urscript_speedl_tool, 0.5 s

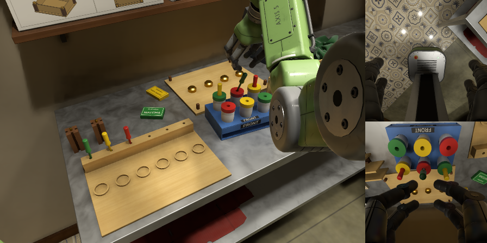R 150 330 657, -10 92 38, -95 3 -32, 23, tips 18 -20 147, 18 20 146, -18 20 147, -18 -20 147. L -198 335 68, 0 100 0, 39 0 92, 126, tips 18 74 147, 18 -74 147, -18 -74 147, -18 74 147. Base. Camera 554, -4 63 77, 100 6 0

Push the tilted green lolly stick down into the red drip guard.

speedl(in_tool([0.009, -0.008, 0.003, 0.00, -0.10, 0.00]), a=5) # right
rq_move(207) # right
set_thumb([0.000, 0.000, 0.000]) # right
set_index([0.000, 0.000, 0.000]) # right
set_middle([0.000, 0.000, 0.000]) # right
set_ring([0.000, 0.000, 0.000]) # right
speedl(in_tool([0.001, 0.000, 0.000, 0.00, 0.00, 0.00]), a=5) # left
rq_move(0) # left
set_thumb([0.000, 0.000, 0.000]) # left
set_index([0.000, 0.000, 0.000]) # left
set_middle([0.000, 0.000, 0.000]) # left
set_ring([0.000, 0.000, 0.000]) # left
set_base([0.000, 0.000, 0.000])
